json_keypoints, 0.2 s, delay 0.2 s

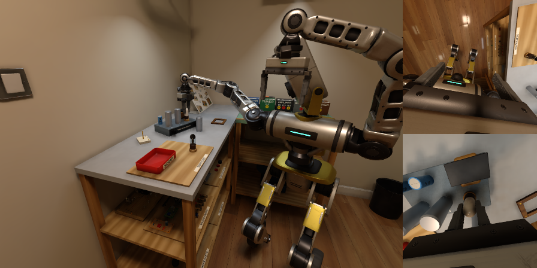R 86 -689 113, 0 -1 -100, -100 -1 0, 26. L 276 -43 301, 0 0 -100, 0 -100 0, 110. Base. Camera 879 150 408, -69 -62 -37, -66 75 -1
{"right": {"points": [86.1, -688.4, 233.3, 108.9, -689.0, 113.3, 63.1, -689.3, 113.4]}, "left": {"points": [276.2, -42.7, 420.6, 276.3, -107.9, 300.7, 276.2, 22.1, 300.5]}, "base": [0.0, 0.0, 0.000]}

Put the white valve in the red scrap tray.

{"right": {"points": [86.3, -688.4, 275.1, 96.3, -689.0, 155.1, 76.3, -689.2, 155.1]}, "left": {"points": [276.3, -42.8, 420.6, 276.5, -108.1, 300.7, 276.4, 21.9, 300.5]}, "base": [0.1, 0.0, 0.000]}
